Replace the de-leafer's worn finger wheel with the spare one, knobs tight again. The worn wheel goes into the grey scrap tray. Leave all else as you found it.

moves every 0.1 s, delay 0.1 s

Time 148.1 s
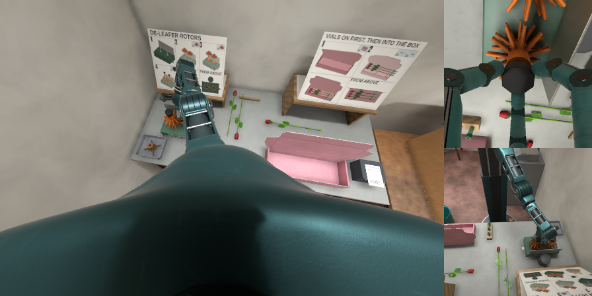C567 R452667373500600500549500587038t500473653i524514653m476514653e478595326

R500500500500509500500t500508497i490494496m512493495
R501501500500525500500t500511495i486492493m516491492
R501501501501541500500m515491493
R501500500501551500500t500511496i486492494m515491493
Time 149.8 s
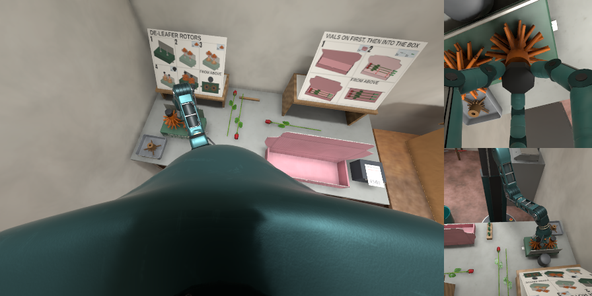C568 R452667373500600500551500414036t500474652i523513652m477513652e483627298

R500500500500499499500t500499500i501500500m499500500
R500500500500496500500t500499500
R500500500500491500500t500498500i501501500m499501500
R501500500499475500500t500498500i501501500m498501500
R501500500499459500500t500497500i502501500m498501500
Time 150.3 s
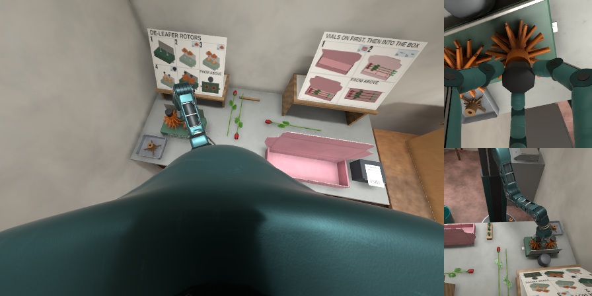C567 R451667373500600500560500420040t500472652i525514652m476514653e484627299

R501500500500449500500t500499500
R500500500500445500500t500499500m498501500
R500500501500444500500t500499500i501501500
R500500501500444501500
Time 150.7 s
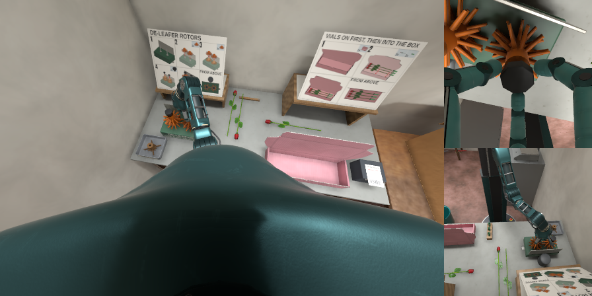C567 R452667372501600500599499483044t500470652i526515652m473515653e485620308

R500500501499444501500t500499500
R500499501499445500500
R499499500500449500500
R499500500500454500500
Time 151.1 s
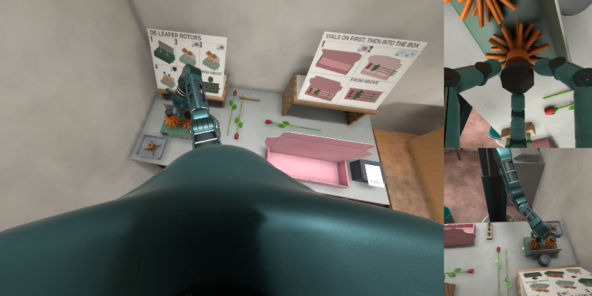C568 R452667373500600500580500560046t500469652i527516652m473516653e481606321

R499500500500465500500
R500499499500482500500
hold
hold
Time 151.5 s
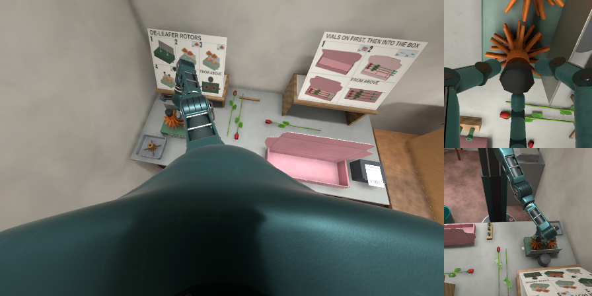C568 R452667373500600500549500587046t500469652i527516652m473516653e479596326

hold
Rt500504500i496497500m505497500
hold
Rt500504500i496497500m505497500
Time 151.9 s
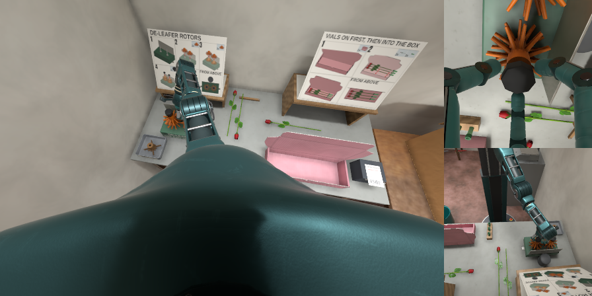C568 R452667373500600500549500587042t500471652i525515653m475515653e478596326

R500500500500501500500t500504500i499500500m502499500
R500500500500504500500t500499500i499499499m502499499
R500500500500509500500t500505498i492495497m509495496
R500500501500525500500t500511495i484491493m516491492
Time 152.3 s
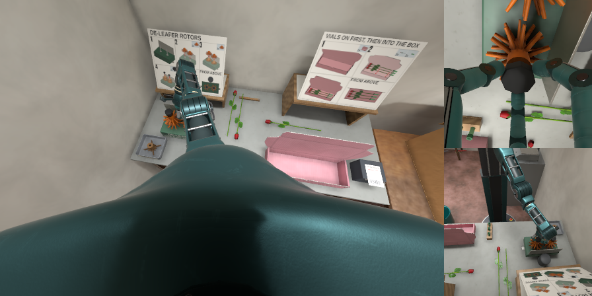C567 R452667373500600500553500585038t500472653i524514653m476514653e479598325

R500500500500541500500t500513495i483490492m518490491
R500500500500551500500t500510497i487493495m515492494
R500500500500555501500t500511496i487492494m515491493
R500500500501556501500t500513495i485491493m517490492
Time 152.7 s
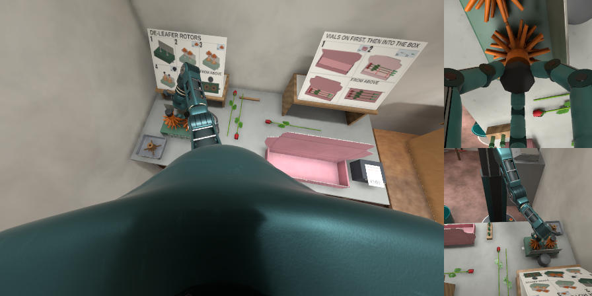C567 R452668373501600500592499539035t500473652i522513652m477513652e484614314

R500500499501556500500t500514495i483490492m519489491
R500500499500556500500t500515494i482490491m520488490
R500500500500556500500
R500500500500556500500
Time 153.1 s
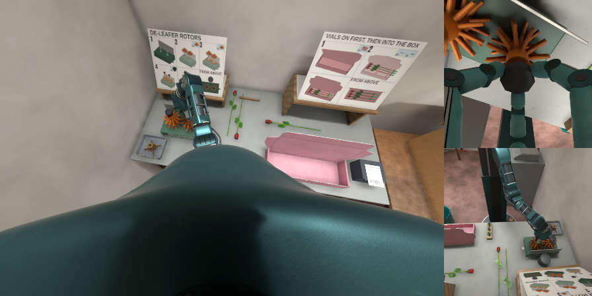C568 R452668373500600500591500458035t500474652i522513652m478513652e485625302

R500500500501552500500
R499499500501533500500
hold
R500499501500502500500
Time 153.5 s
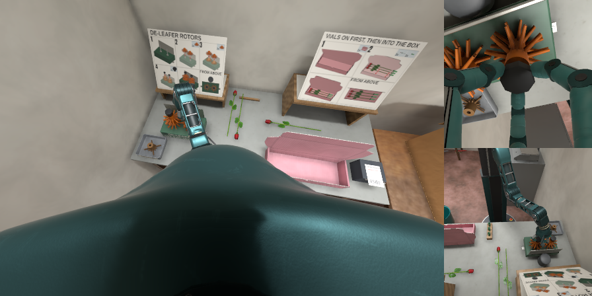C567 R452668373500600500551500414035t500474652i522513652m478513652e483627298

hold
Rt500511496i486492494m515491493
Rt500504499i495497498m505497498
R500499500500499500500t500499500i501500500m499500500
R500500500500496500500t500499500
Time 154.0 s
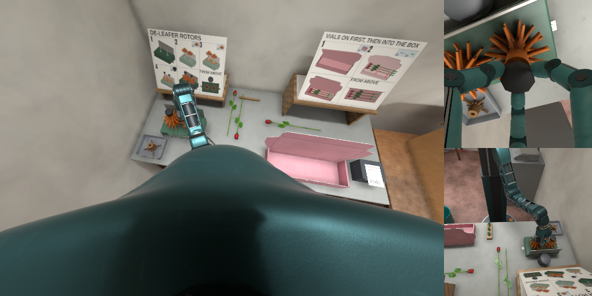C567 R452667373500600500551500414037t500473652i523513652m477513653e483627298

R500500500500491500500t500498500i501501500m499501500
R500500500499475500500t500498500i502501500m498501500
R500500500499458500500t500497500i502501500
R500501500500449500500t500499500
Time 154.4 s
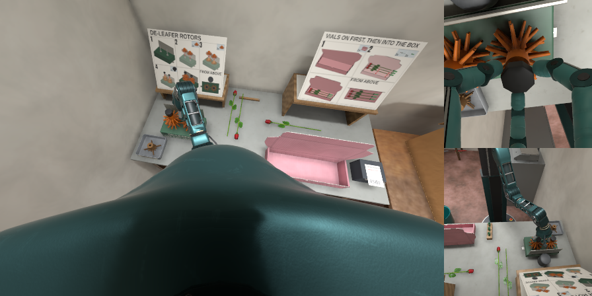C567 R452667373500600500578499437042t500470652i525515652m475515653e484626301

R500500500500445500500t500499500i502501500m498501500
R501500500500444500500
R500500501499444501500t500499500
R500500501499444500500
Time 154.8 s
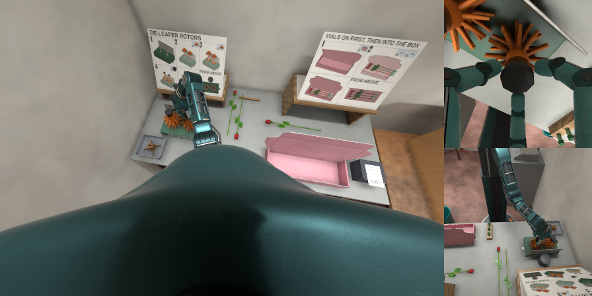C567 R452668373501600500599499515045t500469652i527516652m473516653e485617312

R500499501500445500500
R499499500500450500500
R499499500499454500500
R499499500499465500500
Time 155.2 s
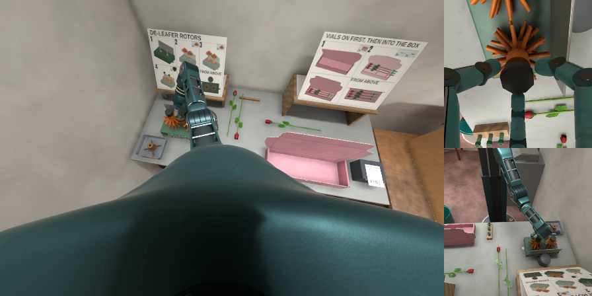C568 R452668373500600500562499578046t500468652i527516652m473516653e480601323

R500499499500482500500
R500500499500495500500
hold
hold
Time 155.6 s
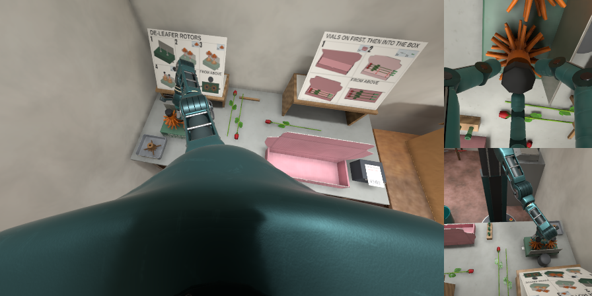C567 R451667373500600500549500587046t500468652i527516652m473516653e478595326

hold
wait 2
R500501499
hold
hold
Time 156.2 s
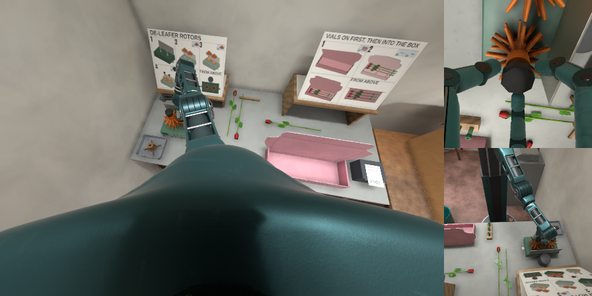C568 R452668373500600500549500587046t500468652i527516652m473516653e478596326

hold
Rt500505500i496498500m505497500
hold
Rt500505500i496498500m505497500
R501500500500501500500t500505500i496498500m501500499
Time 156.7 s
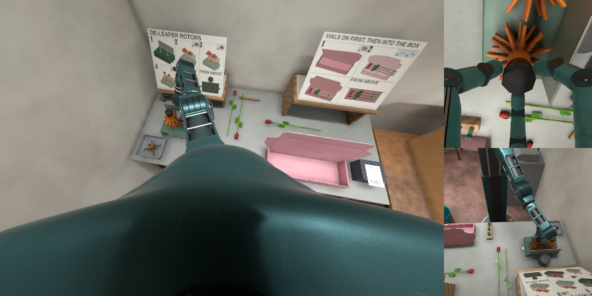C568 R452668373500600500549500587039t500473652i524514653m476514653e478596326

R500500500500504500500t500503499i496498499m505497498
R500501500500509500500t500508497i489494496m512493495
R501501501500524500500t500511495i486492493m516491493
R501501501500541500500t500510496
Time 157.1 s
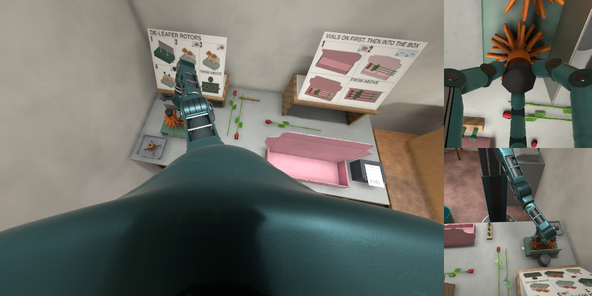C567 R452668373500600500558500581036t500474652i523513653m477513652e480601323

R501500500500552500500t500511495i485491493m516491493
R501500500501555500500t500513495i483491492m518490492
R501500500501556500500t500515494i481489491m519489491
R501500500501557501500
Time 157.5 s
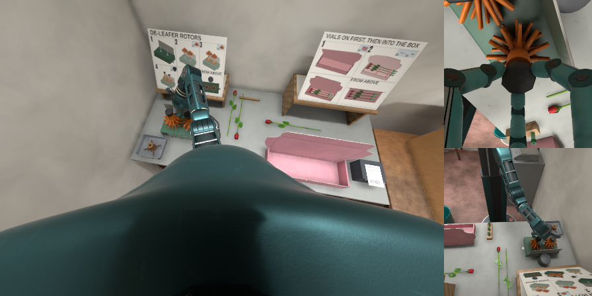C568 R452668373501600500598499520035t500474652i523513652m478513652e485618311

R501500500501557501500
R501500500500557500500t500514494
R501500499500556500500
R501500499501552500500
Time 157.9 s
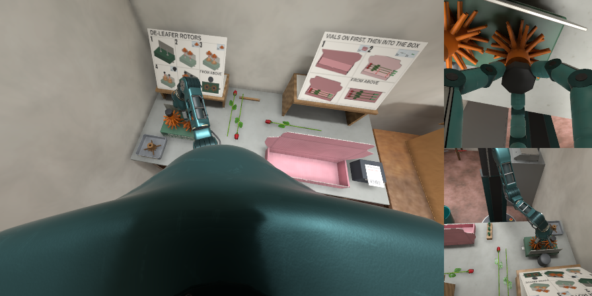C568 R452668373500600499580499441035t500474652i523513652m478513652e484626300

R500500500501533499500
R500500499501513499500
Rt500512495i484491492m516491492
Rt500510496i487493494m513492494
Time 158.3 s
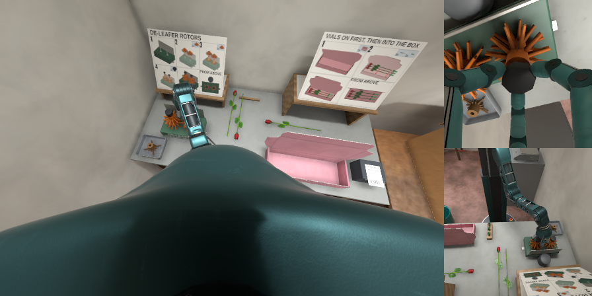C568 R452668373500600500551500414035t500474652i523513652m478513652e483627298

Rt500508497i489494496m511494496
Rt500503499i496498499m504498499
R501500500500499500500t500499500i501500500m499500500
R501500500500496500500t500499500
R501500500500491500500t500499500i501501500m499501500
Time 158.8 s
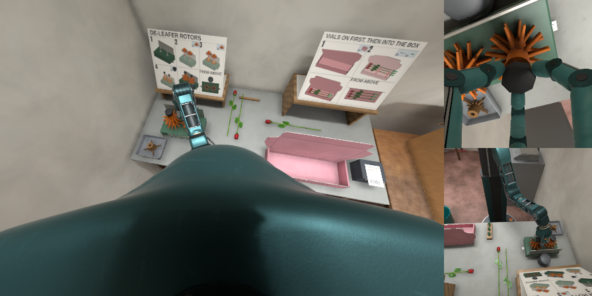C567 R452668373500600500552500415038t500473652i524514653m476514653e483627298

R500500500500476500500t500498500i502501500m498501500
R500500500500459500500t500497500i503502500m497502500
R501500500500448500500m498501500
R500500501500445500500m498501500
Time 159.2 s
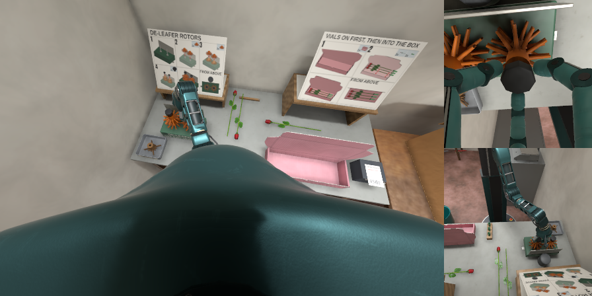C567 R452668372500600500584500445043t500470652i526515652m474515653e485625303

R500500501499444500500
R500499501499444500500
R500499501500444501500t500499500
R500499500500445501500
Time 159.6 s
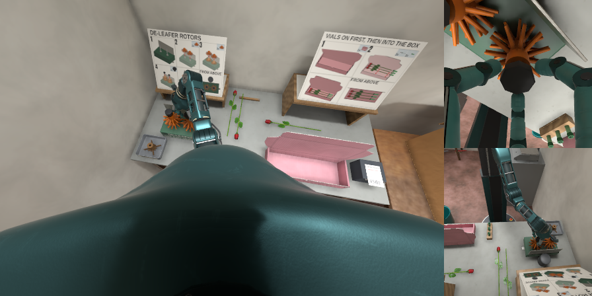C568 R452668373501600500597499524046t500469652i527516652m473516653e484614315

R500499500499449500500
R499499501499455500500
R499499500500465500500
R500500499500482500500
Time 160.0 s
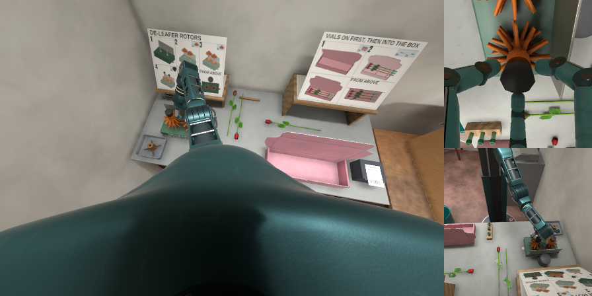C568 R452668373500600500557500582046t500468652i527516652m473516653e479597325

hold
hold
R500500500500500500500
hold
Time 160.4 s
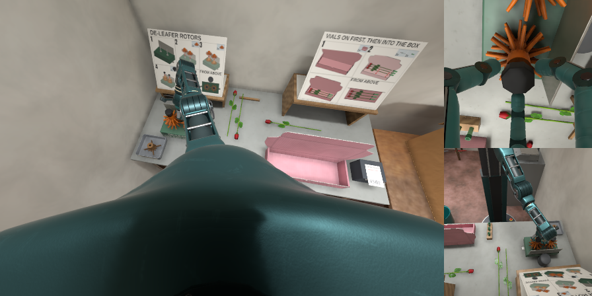C567 R452668373500600500549500587046t500468652i527516652m473516653e478595326

Rt500505500i496497500m505497500
hold
Rt500505500i496497500m505497500
R500500500500501500500t500505500i496497500m501499500
